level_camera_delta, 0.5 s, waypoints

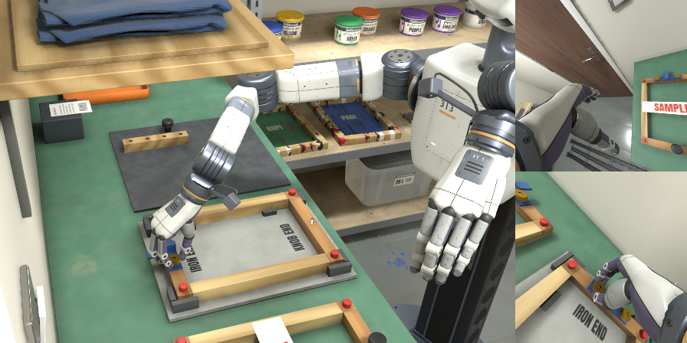R -133 860 949, 1 100 0, -84 1 -54, 17, tips 15 31 124, 24 62 125, 7 64 126, -10 40 60, -21 39 54. L 265 512 612, 0 100 0, 59 0 81, 96, tips 15 12 123, 21 -106 124, 4 -106 125, -13 -107 122, -28 -104 102. Base. Camera 924, 3 56 83, 100 -5 0

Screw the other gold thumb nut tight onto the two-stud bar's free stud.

R499500500501613501485t500508498i499497499m499495498r500502496l500502497 L500500500 B500500500
